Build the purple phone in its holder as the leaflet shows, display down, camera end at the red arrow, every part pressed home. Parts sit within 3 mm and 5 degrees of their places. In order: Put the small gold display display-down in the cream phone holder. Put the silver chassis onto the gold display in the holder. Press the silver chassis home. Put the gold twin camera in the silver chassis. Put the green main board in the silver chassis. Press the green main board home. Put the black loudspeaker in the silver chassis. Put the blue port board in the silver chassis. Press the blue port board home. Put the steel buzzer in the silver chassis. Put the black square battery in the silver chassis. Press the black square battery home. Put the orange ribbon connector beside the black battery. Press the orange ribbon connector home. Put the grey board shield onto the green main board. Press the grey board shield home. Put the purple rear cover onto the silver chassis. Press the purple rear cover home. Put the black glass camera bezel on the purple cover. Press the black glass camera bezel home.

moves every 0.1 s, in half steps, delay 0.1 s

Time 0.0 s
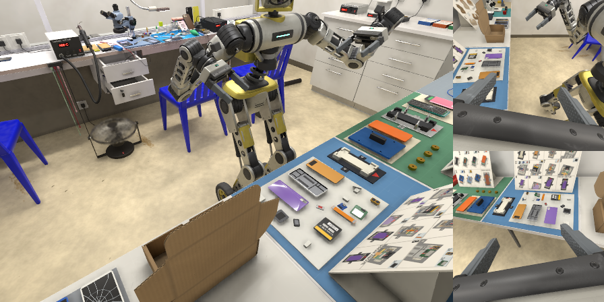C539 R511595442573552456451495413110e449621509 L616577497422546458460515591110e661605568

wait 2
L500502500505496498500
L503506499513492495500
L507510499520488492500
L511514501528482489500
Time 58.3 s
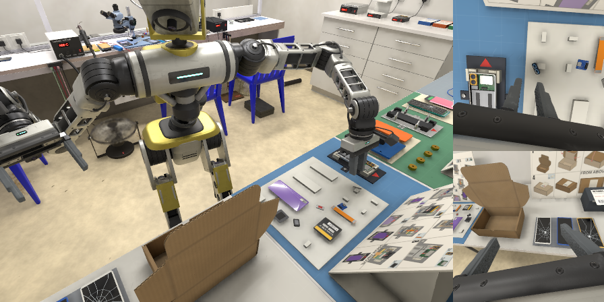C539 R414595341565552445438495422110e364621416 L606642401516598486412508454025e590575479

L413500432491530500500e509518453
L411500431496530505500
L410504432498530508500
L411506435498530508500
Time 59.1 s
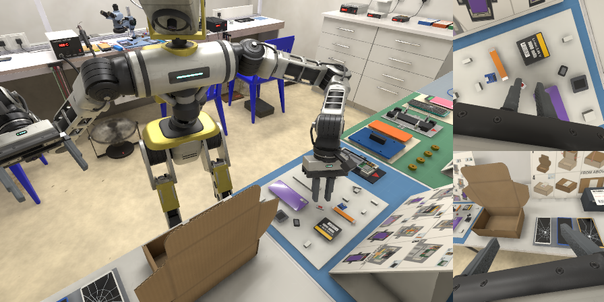C539 R414595341565552445438495422110e364621416 L566643370503595470400502496025e591587454

L435520451496516503500e484520441
L457518466497510501500
L475512479496506500500
L488508492497502501500
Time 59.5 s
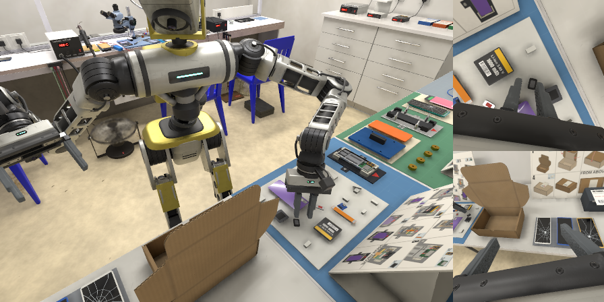C539 R414595341565552445438495422110e364621417 L553647360498595469400500508025e587592441

hold
hold
hold
L497508501
L497516501
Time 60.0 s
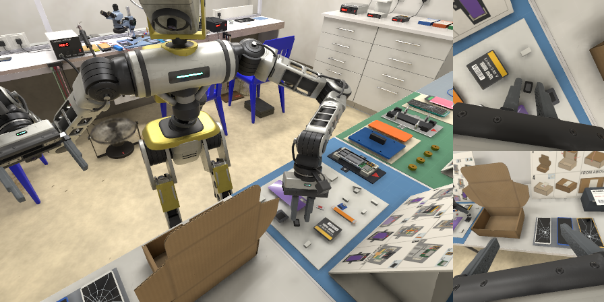C539 R414595341565552445438495422110e364621417 L551648359497595467400500509025e587593440

L497522501
L497522501
L497518501
L500512500
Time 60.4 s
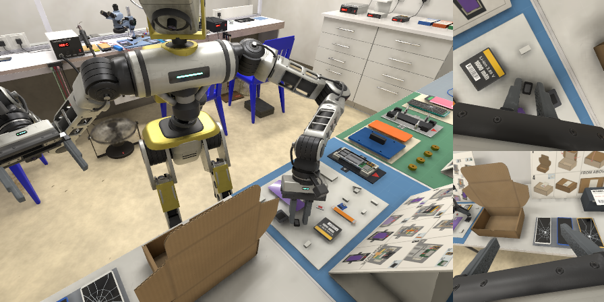C539 R414595341565552445438495422110e364621417 L550652359497595467400500509025e586594440

L500506500
hold
hold
hold
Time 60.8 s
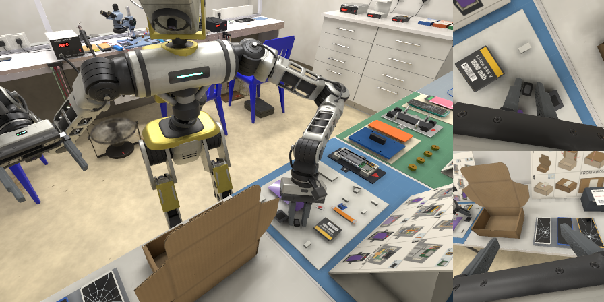C539 R414595341565552445438495422110e364621417 L550654359497595468400500509025e586595440

L500500500500500500489
hold
L500500500
hold
L501496498
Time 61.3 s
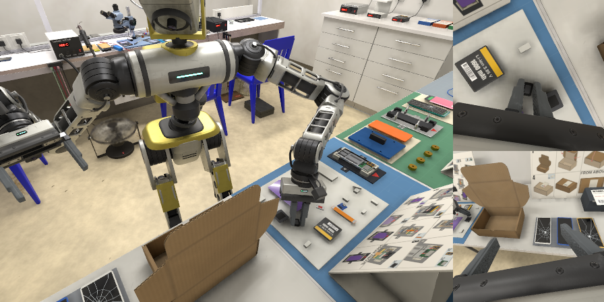C539 R414595341565552445438495422110e364621417 L550654359497595468400500509016e586595440

L501492498
L505480507
L514464518500498500500
L529458536500492500500
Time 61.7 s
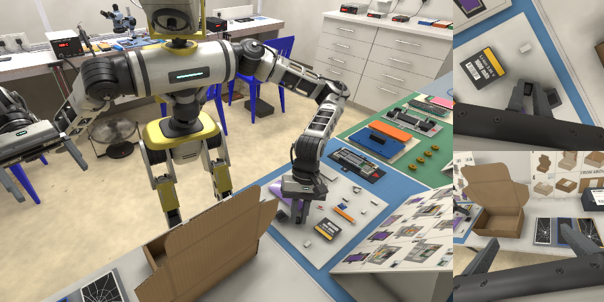C539 R414595341565552445438495422110e364621417 L551650360497595467400500509016e586594441

L548464557500486500500
L561474572500484500500
L565482578500482500500
L566486580502480501500
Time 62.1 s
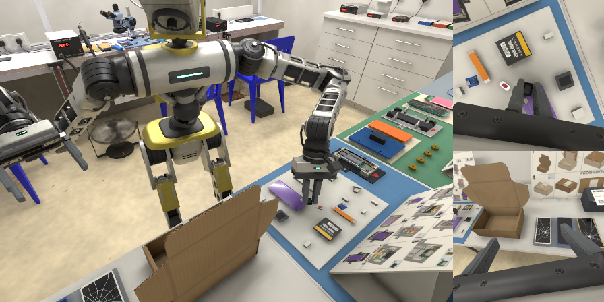C539 R414595341565552445438495422110e364621417 L562643372500594467400500499016e590588454

L566490580502478501500
L566494579500476500500
L566496579500476500500
L566498579500476500500
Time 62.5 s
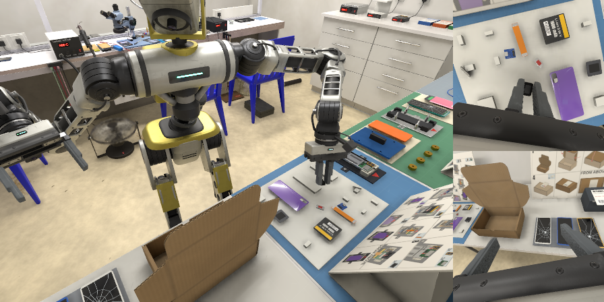C539 R414595341565552445438495422110e364621417 L576641389506594468402500482016e591579474

L566500579500474500500
L566502580502474501500
L567504581503476499500e471458561
L567504581501476498500
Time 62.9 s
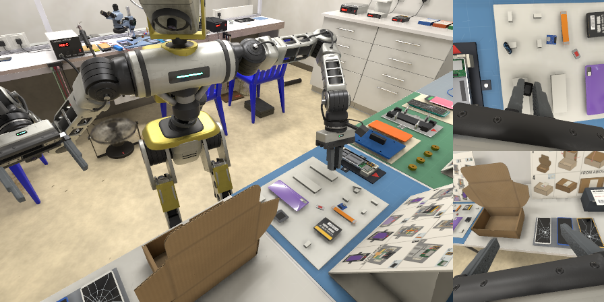C539 R414595341565552445438495422110e364621417 L590641406511595470407500464016e586567490

L566506579500476500500
L566508580500478500500
L566512580500480500500
L562514574500482500500
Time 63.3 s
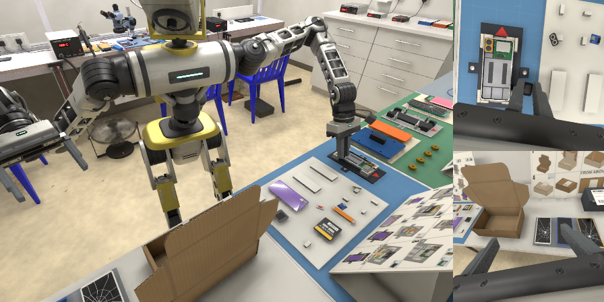C539 R414595341565552445438495422110e364621416 L604643423517594472414500449016e579559500

L555516566501486498500
L542516551501490498500
L526512533500494500500
L514508518
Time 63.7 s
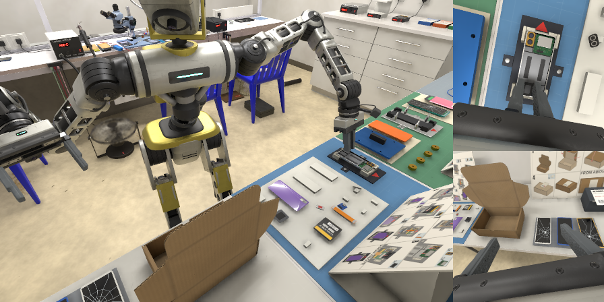C539 R414595341565552445438495422110e364621416 L615646436519594474419500441016e575555504

hold
hold
hold
L499504497
L499506497
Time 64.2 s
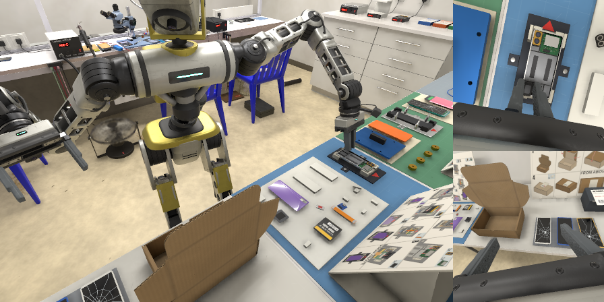C539 R414595341565552445438495422110e364621416 L616647438519594474419500441016e575555504

L500508500
L500508500500498500500
L500508500
L500506500
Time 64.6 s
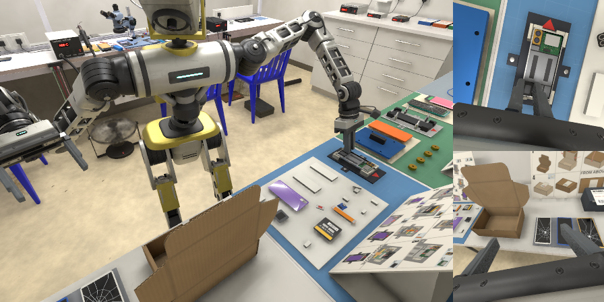C539 R414595341565552445438495422110e364621416 L616648437519594474420500440016e576555503

L500504500
L500502500
L499502502
L500502504
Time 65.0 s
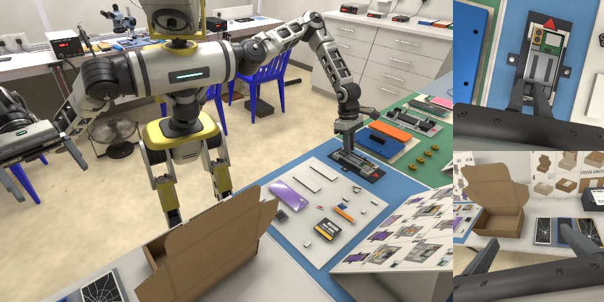C539 R414595341565552445438495422110e364621416 L616649437520594474420500440016e576556503

hold
L500502504
hold
hold
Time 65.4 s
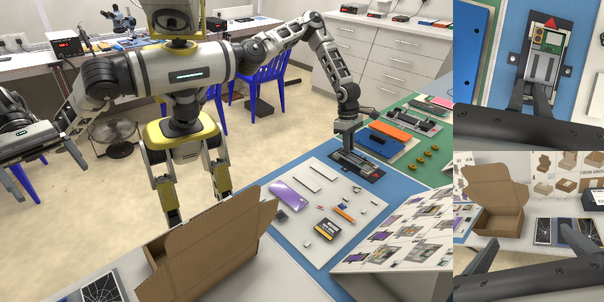C539 R414595341565552445438495422110e364621416 L616649438520594474420500440016e576555503

hold
L500500500502500501506
hold
hold
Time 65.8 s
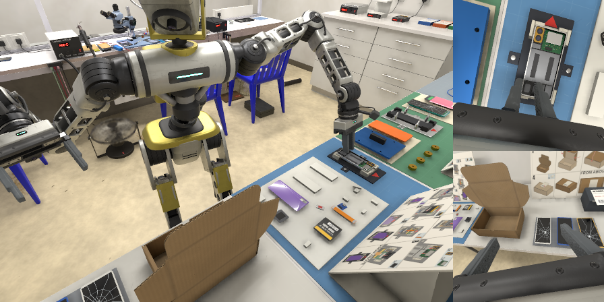C539 R414595341565552445438495422110e364621416 L615649438519595474420500440022e576555503

hold
L501498498
L501494498
L500492500
L500494500
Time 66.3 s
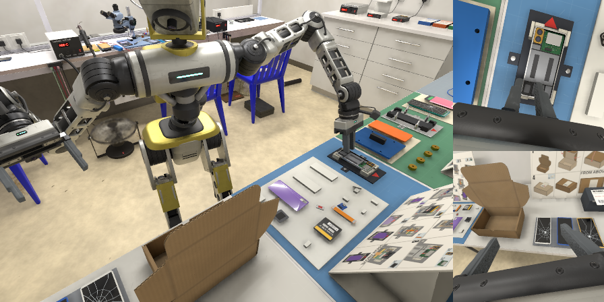C539 R414595341565552445438495422110e364621416 L616649438519595474420500440022e576555503

hold
hold
hold
L500500500500500500478
hold
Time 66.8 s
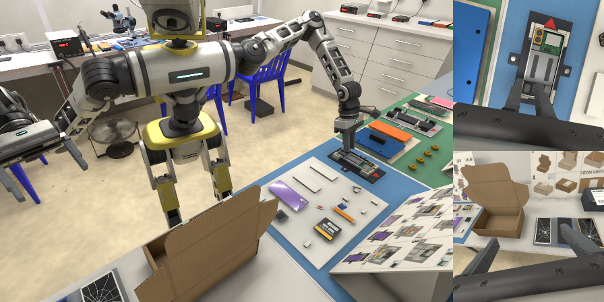C539 R414595341565552445438495422110e364621416 L616648438519595474420500440022e576555504

hold
hold
L501500498
L501500494498500499500
L499502493
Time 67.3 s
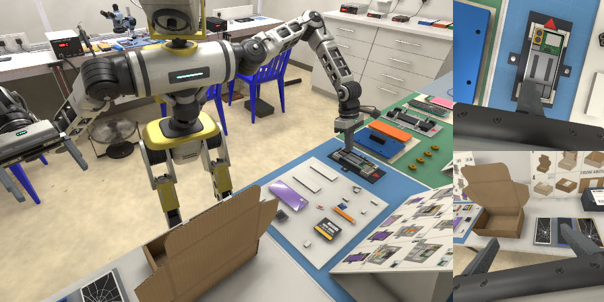C539 R414595341565552445438495422110e364621416 L616648438519595474420500440000e576555504

L497508496
L498512499
L500512500
L500508500
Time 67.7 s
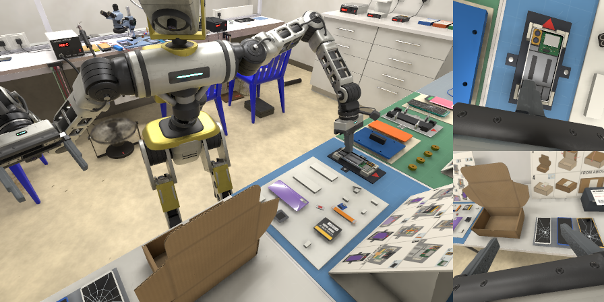C539 R414595341565552445438495422110e364621416 L615649437520594474420500440000e576556503

L500506500
L500504500
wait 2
L500494500
L500484500
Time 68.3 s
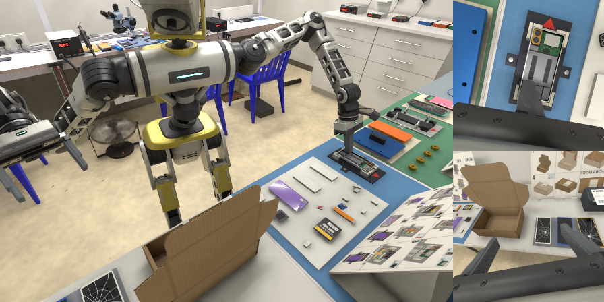C539 R414595341565552445438495422110e364621417 L615649437520594474420500440000e576556503

L502476501
L500476500
L500484500
hold
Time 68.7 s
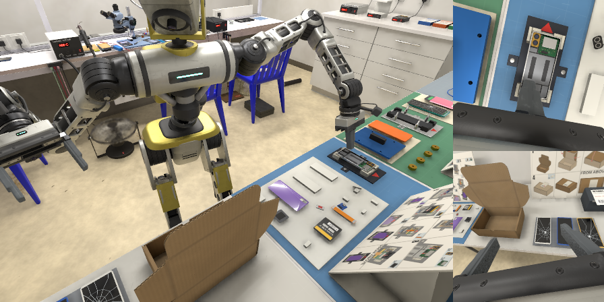C539 R414595341565552445438495422110e364621416 L616645437520594474420500440000e575554504

L500500500
hold
L499500497500502500517
L496496489502506501500
L491492478504512502500
L480490455504526502500
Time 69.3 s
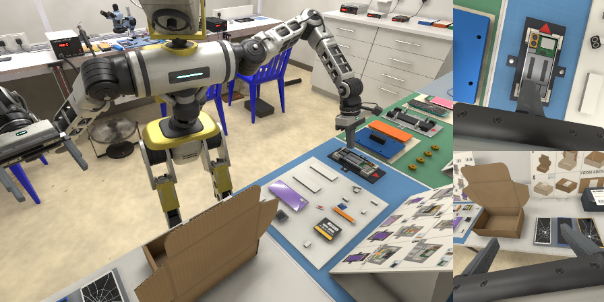C539 R414595341565552445438495422110e364621416 L615644436519595474419500442000e575554504

L470488432506542501500
L466488415509560495500
L464490405510572489500
L461494401512580484500
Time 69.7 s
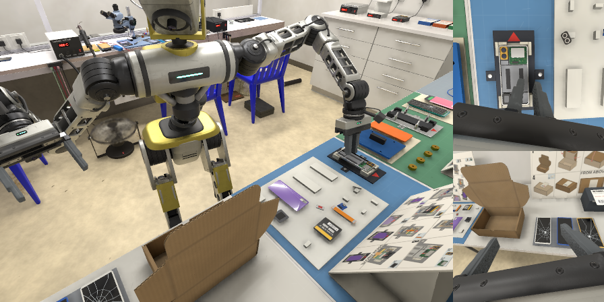C539 R414595341565552445438495422110e364621416 L610642423512596474405503468017e580559499

L462498400513584477500
L462504400515586478500
L461506401519586483500
L460512403524582492500e525566388
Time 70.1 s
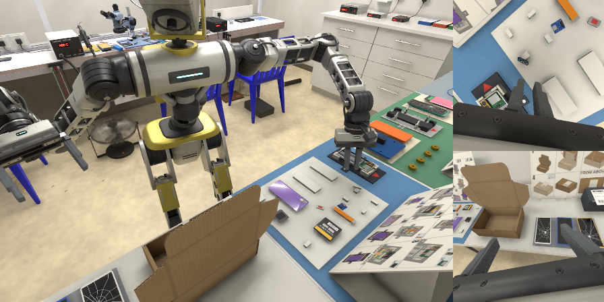C539 R414595341565552445438495422110e364621416 L601642402510597477406517529017e588572484

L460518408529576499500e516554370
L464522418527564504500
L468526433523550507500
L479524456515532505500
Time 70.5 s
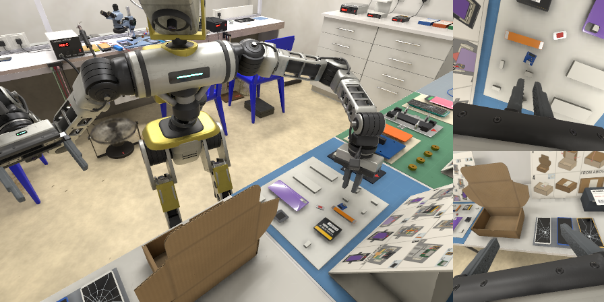C539 R414595341565552445438495422110e364621416 L593645382503600492436508577017e592584458

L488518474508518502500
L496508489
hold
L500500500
